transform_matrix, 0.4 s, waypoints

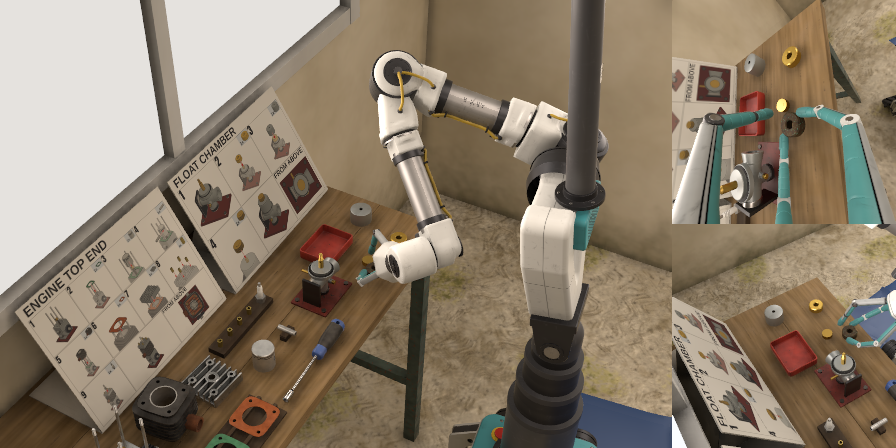R 430 -70 54, 46 -57 -68, -43 53 -73, 42, tips 0 -25 199, 24 14 200, -25 14 200. Camera -106 1427 1544, 29 -70 -65, -93 -38 -1
matrix: -0.777 -0.427 0.463 0.430 -0.630 0.528 -0.569 -0.070 -0.002 -0.734 -0.679 0.054; gripper: 0.042; thumb: 0.000 -0.025 0.199; index: 0.024 0.014 0.200; middle: -0.025 0.014 0.200

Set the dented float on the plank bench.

matrix: -0.786 -0.421 0.452 0.427 -0.618 0.536 -0.575 -0.071 0.000 -0.731 -0.682 0.025; gripper: 0.026; thumb: 0.000 -0.026 0.199; index: 0.017 0.012 0.198; middle: -0.017 0.012 0.198
